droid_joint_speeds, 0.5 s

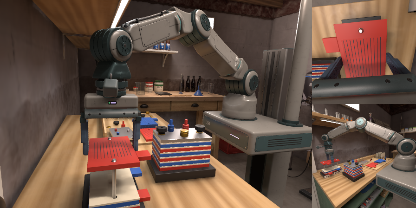R joints -19 57 20 58 -18 68 -54, 653 316 1002, 0 1 -100, 100 1 0, 99. Torso joints 590. Base. Camera 680 756 1180, -28 -95 -17, -96 27 4

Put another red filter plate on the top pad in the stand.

[-0.01, 0.01, -0.01, 0.02, -0.01, -0.02, 0.01, 0.22, 0.000, 0.000, 0.000, 0.000]
